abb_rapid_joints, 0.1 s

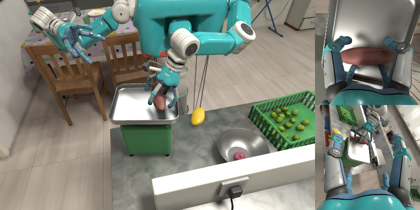R joints 7 59 36 117 117 -80 58, 373 -371 400, 49 81 -32, 87 -50 5, 126, tips 0 -73 123, 72 0 123, 0 72 123, -72 0 123. L joints 84 2 -45 56 -108 84 -64, 509 -136 252, 6 -43 -90, -60 -74 31, 92, tips 0 53 123, 52 0 123, 0 -53 123, -52 0 123. Torso joints 529. Camera 1051 -139 727, -72 0 -69, 5 100 -6
T_ROB_R: MoveAbsJ [7.5,58.6,36.4,116.7,117.4,-80.3,58.3], vmax, fine, tool0;
T_ROB_R: g_MoveTo 126.1;
T_ROB_R: Set_thumb [0.0,-72.5,123.2];
T_ROB_R: Set_index [72.4,0.0,123.3];
T_ROB_R: Set_middle [0.0,72.4,123.3];
T_ROB_R: Set_ring [-72.4,0.0,123.3];
T_ROB_L: MoveAbsJ [83.6,2.5,-44.9,55.9,-107.9,83.6,-63.9], vmax, fine, tool0;
T_ROB_L: g_MoveTo 91.9;
T_ROB_L: Set_thumb [0.0,52.5,123.1];
T_ROB_L: Set_index [52.5,0.0,123.3];
T_ROB_L: Set_middle [0.0,-52.8,122.9];
T_ROB_L: Set_ring [-52.3,0.0,123.2];
Set_torso [529.1];

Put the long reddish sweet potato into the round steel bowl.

T_ROB_R: MoveAbsJ [7.5,58.6,36.4,116.6,117.4,-80.3,58.3], vmax, fine, tool0;
T_ROB_L: MoveAbsJ [83.4,2.3,-44.9,55.6,-107.8,83.4,-64.1], vmax, fine, tool0;
T_ROB_L: g_MoveTo 90.6;
T_ROB_L: Set_thumb [0.0,50.6,123.1];
T_ROB_L: Set_index [50.7,0.0,123.3];
T_ROB_L: Set_middle [0.0,-50.2,123.1];
T_ROB_L: Set_ring [-50.5,0.0,123.2];
